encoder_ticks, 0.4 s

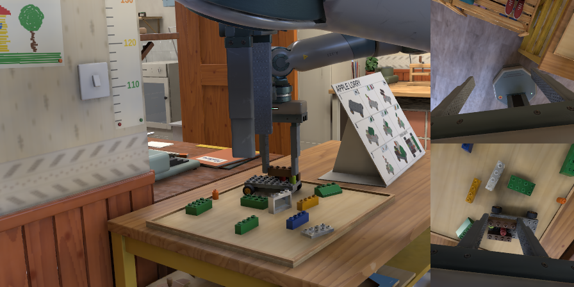R joints 105 70 -114 92 -85 80 -57, 565 -547 883, -1 0 -100, 98 -21 -1, 63. L joints 104 28 -79 110 -72 102 -95, 515 88 1090, 0 0 -100, 0 -100 0, 128. Torso joints 652. Base. Camera 404 717 1212, 24 -95 -20, -97 -24 -5
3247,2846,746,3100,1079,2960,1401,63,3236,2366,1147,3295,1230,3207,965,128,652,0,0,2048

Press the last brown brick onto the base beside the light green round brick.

3225,2848,745,3099,1071,2933,1400,50,3236,2367,1147,3295,1230,3207,965,128,652,0,0,2048
